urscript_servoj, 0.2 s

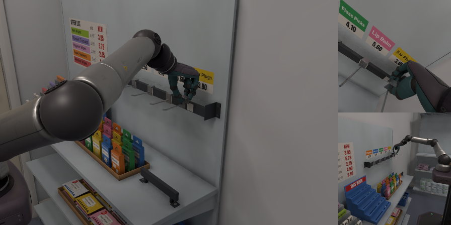R joints 67 64 102 95 -92 58 40, 629 -83 322, 21 0 -98, 98 -1 21, 14, tips 15 31 125, 24 60 125, 7 60 125, -10 42 56, -22 41 51. Torso joints 681. Base. Camera -1 -759 642, 60 71 -37, 77 -64 1
servoj([1.1630, 1.1172, 1.7838, 1.6631, -1.6126, 1.0177, 0.7064])
rq_move(217)
set_thumb([0.015, 0.031, 0.125])
set_index([0.024, 0.060, 0.125])
set_middle([0.007, 0.060, 0.125])
set_ring([-0.010, 0.042, 0.056])
set_little([-0.022, 0.041, 0.051])
set_torso([0.681])
set_base([0.000, 0.000, 0.0000])

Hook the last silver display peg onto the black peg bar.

servoj([1.0944, 1.1119, 1.7564, 1.5786, -1.6092, 1.0174, 0.6819])
rq_move(254)
set_thumb([0.016, 0.044, 0.121])
set_index([0.023, 0.054, 0.124])
set_middle([0.006, 0.056, 0.123])
